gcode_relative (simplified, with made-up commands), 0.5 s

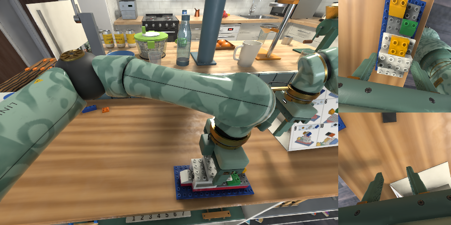R 581 -286 91, 0 1 -100, 100 8 0, 48. L 398 -68 100, 0 0 -100, -97 -23 0, 70. Base. Head 10 42. Camera 215 14 435, 73 13 -67, 17 -98 0

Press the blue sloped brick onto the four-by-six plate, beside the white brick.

T2 G91 G1 X31.3 Y72.0 Z52.8 A0.0 B0.0 C13.0 S80.4
